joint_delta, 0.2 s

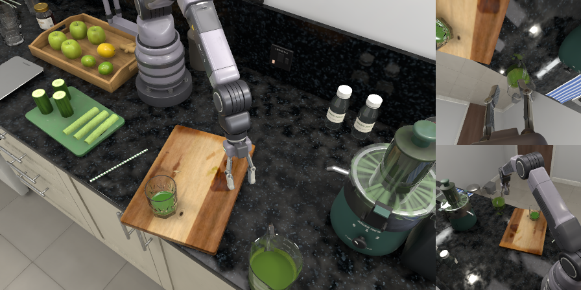R joints -58 52 70 -1 39 7, 330 525 227, 18 27 -94, -79 61 2, 36. Camera 733 737 883, -53 -36 -76, -56 83 0

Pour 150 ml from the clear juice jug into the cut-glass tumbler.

R467559439511477454500
